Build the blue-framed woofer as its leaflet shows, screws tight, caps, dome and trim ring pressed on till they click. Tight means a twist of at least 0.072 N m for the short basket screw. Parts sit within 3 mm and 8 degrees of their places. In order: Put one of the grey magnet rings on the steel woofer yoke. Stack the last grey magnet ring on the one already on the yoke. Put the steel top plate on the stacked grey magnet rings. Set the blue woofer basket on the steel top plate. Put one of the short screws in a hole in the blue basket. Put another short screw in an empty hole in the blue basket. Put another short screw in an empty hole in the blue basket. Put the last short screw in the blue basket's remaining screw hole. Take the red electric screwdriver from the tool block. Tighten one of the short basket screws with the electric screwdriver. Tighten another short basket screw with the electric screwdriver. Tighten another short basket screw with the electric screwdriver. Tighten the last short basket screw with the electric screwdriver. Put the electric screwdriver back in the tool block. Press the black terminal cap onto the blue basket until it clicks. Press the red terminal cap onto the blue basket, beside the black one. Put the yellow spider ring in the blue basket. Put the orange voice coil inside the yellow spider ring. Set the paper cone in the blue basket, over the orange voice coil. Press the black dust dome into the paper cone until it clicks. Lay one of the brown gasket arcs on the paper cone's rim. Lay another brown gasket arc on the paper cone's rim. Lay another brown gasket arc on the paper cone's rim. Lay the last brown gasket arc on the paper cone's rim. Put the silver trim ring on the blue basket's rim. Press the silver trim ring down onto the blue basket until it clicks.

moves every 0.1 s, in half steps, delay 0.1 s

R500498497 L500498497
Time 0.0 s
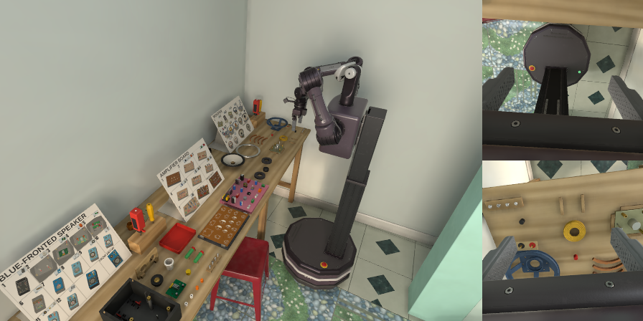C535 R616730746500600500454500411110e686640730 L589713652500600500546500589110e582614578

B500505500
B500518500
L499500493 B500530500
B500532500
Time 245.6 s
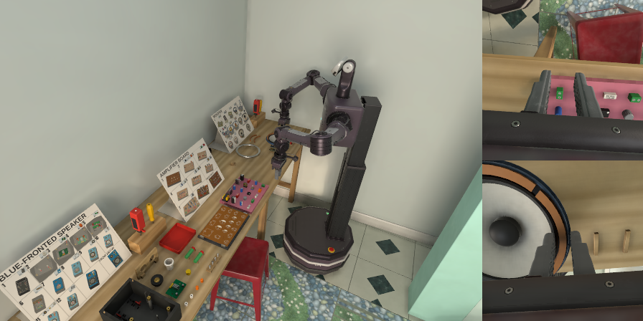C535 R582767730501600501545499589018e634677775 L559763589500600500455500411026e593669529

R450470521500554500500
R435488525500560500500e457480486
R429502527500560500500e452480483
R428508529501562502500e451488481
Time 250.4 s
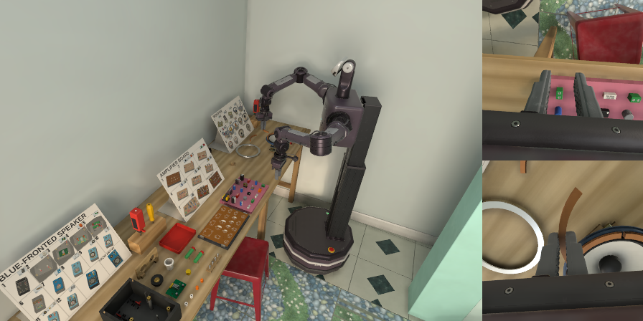C535 R547760726499600500591501541008e608668761 L559763589500600500455500411026e593669528

R550490412499448498500e483482483
R550494412499446498500e477470472
R550500412500446500500e473474470
R546514423500452500500e468490467
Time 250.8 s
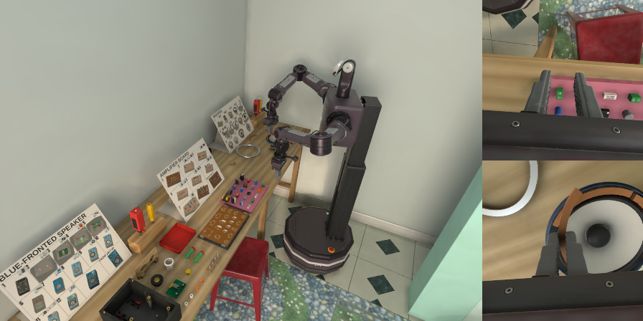C535 R558758706500600501567500574008e605663758 L559763589500600500455500411026e593669528

R535538442499460498500
R523540465499472498500
R510520487
R503504500498498501500
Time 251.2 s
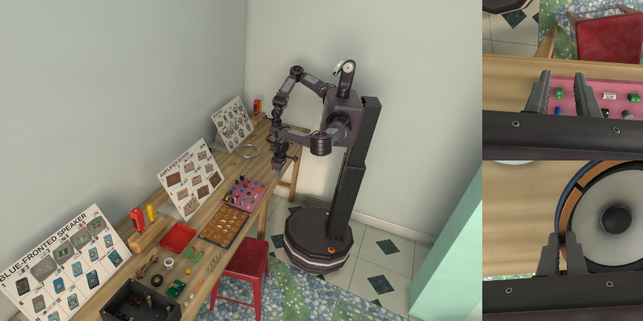C535 R564765695500600501545499589008e599664752 L559763589500600500455500411026e593669528

hold
hold
hold
hold
R500500500
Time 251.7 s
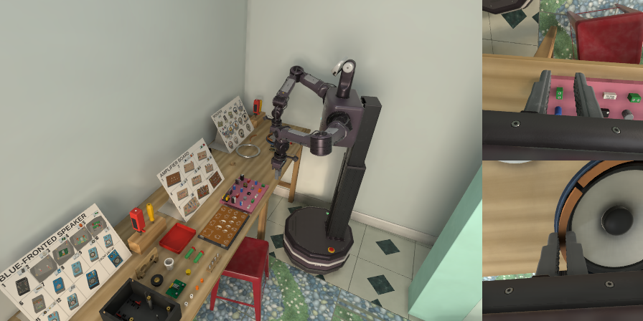C535 R564765695500600500545500589008e599664752 L559763589500600500455500411026e593669528

hold
hold
hold
R504506502
R506514501501500502500
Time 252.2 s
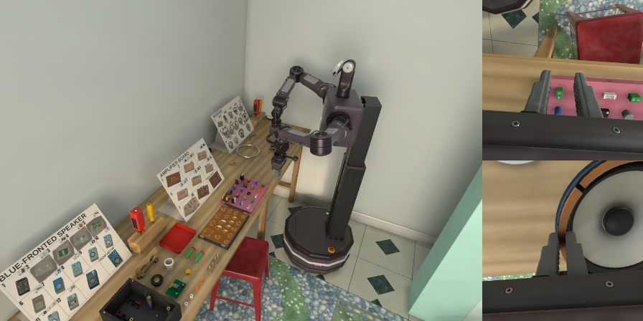C535 R564765695500600500545500589008e599664752 L559763589500600500455500411026e593669528

R504518502
R503516500
hold
hold
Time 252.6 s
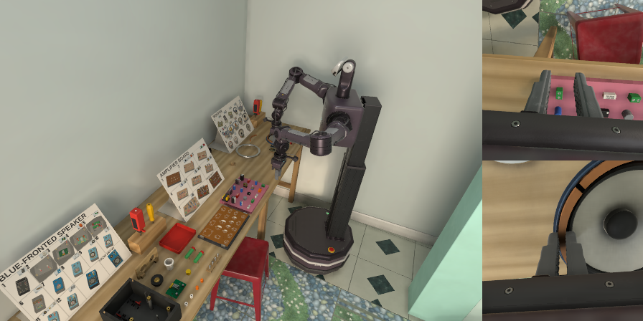C535 R564769695499600500545500589008e598666752 L559763589500600500455500411026e593669528

hold
hold
R501500502500500500518
hold
hold
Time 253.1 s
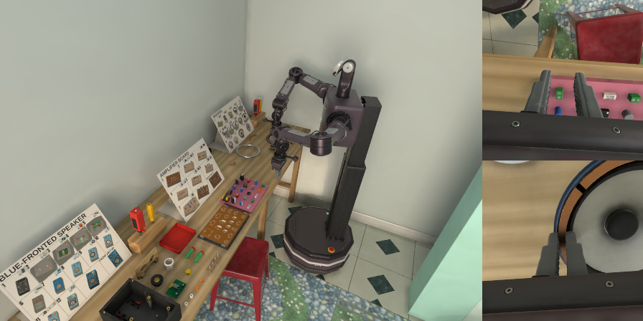C535 R564769695499600501545500589008e598666752 L559763589500600500455500411026e593669528

hold
hold
hold
R503496500
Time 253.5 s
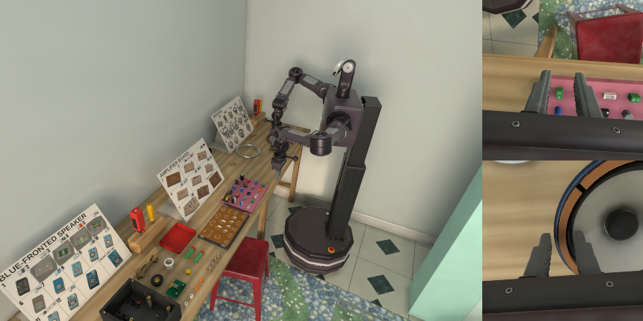C535 R564769695499600501545500589026e598666752 L559763589500600500455500411026e593669528

R503486500
R499476506500504500500
R485464526500524500500
R471460550500544500500
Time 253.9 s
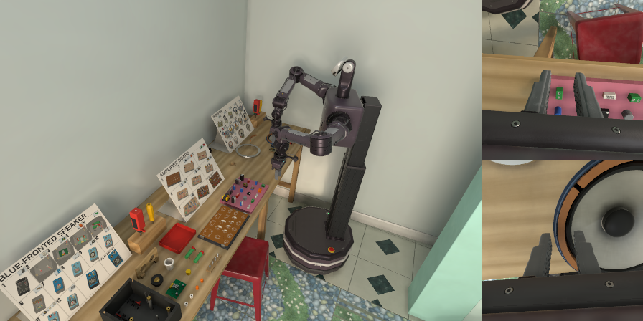C535 R564766696500600501548500588026e598665752 L559763589500600500455500411026e593669528

R458476571500556500500
R448496585500562500500e517506517
R446510589500564500500e510510512
R443514588500564500500
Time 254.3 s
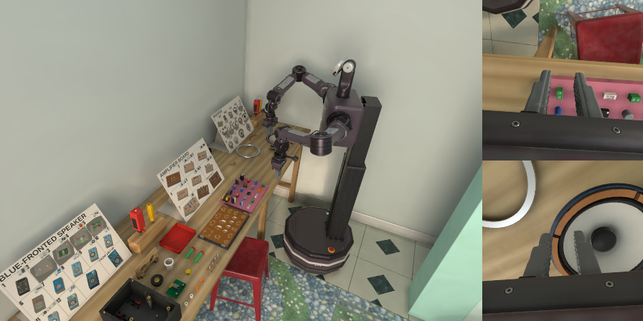C535 R553762712500600501581500559026e604665757 L559763589500600500455500411026e593669528

R445516587500564500500
R446516586501562502500
R446516586501562502500
R445516587500564503500
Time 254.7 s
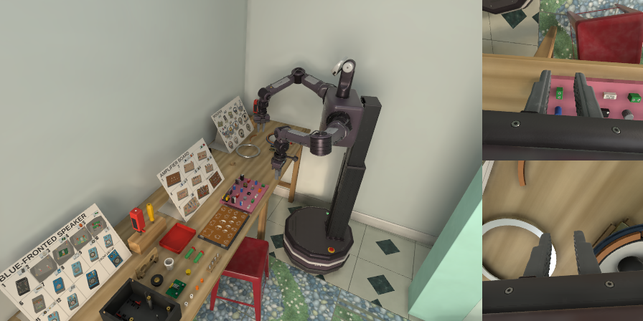C535 R540766731501600500599499513026e604669758 L559763589500600500455500411026e593669528

R446522586500564503500
R450530580500560500500
R460548564500552500500
R472558541501542502500
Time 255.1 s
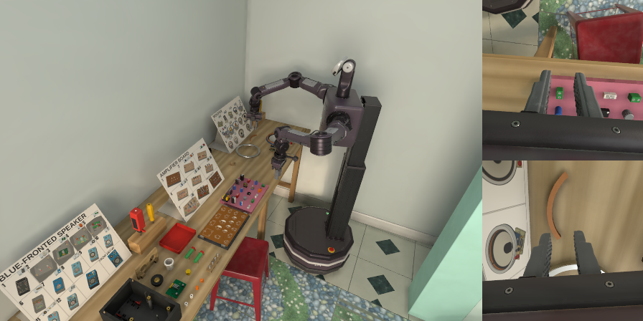C535 R528772750501600500594499466026e599675755 L559763589500600500455500411026e593669528

R488540520501524502500
hold
R503498497501500502500
hold
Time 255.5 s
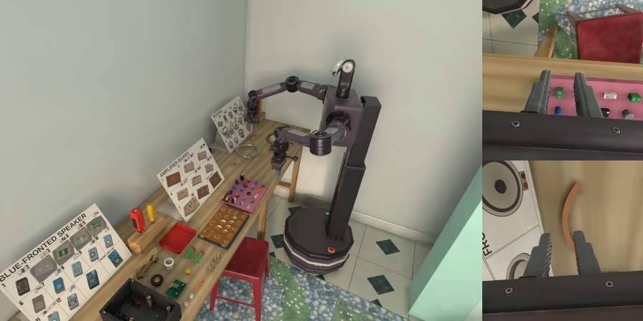C535 R525779754500600500588500452026e595681751 L559763589500600500455500411026e593669528

R503504500
R503530497
R506556495e486528483
R506558495e485530482
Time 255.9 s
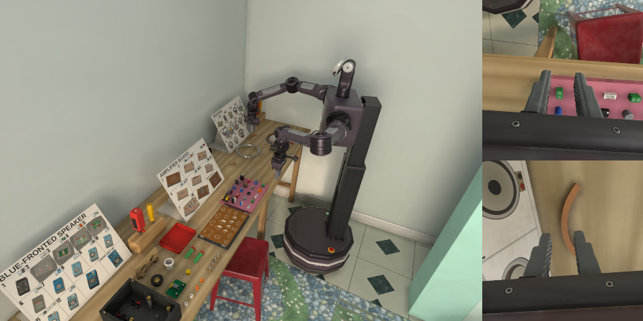C535 R526784753500600500588500453026e595683751 L559763589500600500455500411026e593669528

R504542499e492528484
R504522499e495516488
hold
hold
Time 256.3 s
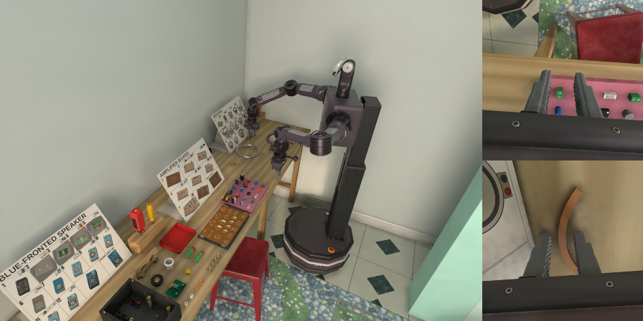C535 R526792753500600500588500453026e593688749 L559763589500600500455500411026e593669528

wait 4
R504498499
hold
hold
hold
R503498500500500500474
hold
hold
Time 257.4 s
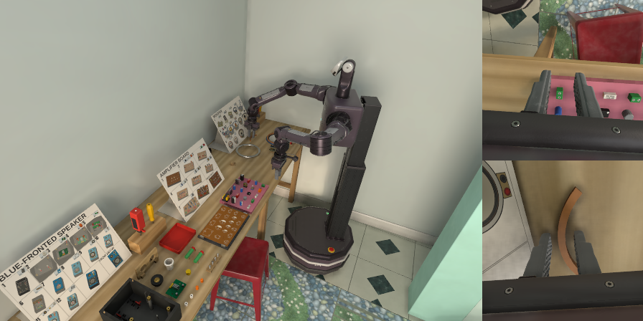C535 R526792753500600500588500453026e593687749 L559763589500600500455500411026e593669528

hold
hold
hold
R503494500
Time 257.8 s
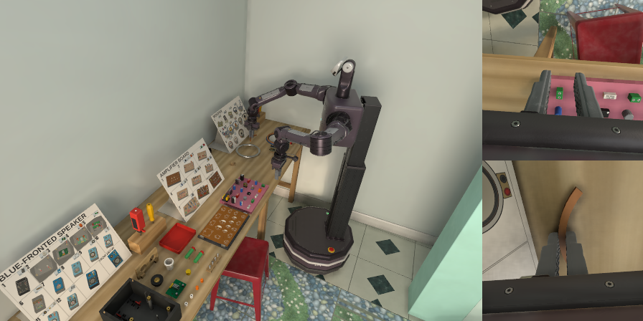C535 R526792753500600500588500453008e593687749 L559763589500600500455500411026e593669528

R503486500
R503470500501486502500
R504450499501462502500
R506436498500446500500
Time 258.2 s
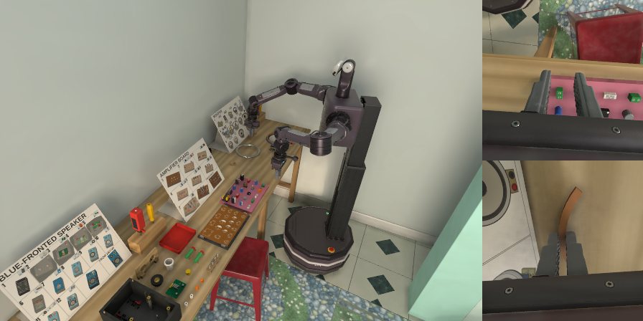C535 R526787753499600501592501460008e594685750 L559763589500600500455500411026e593669528

R509430495499442498500
R515434490500440497500
R521438485502440499500
R530442480500440500500e522468518
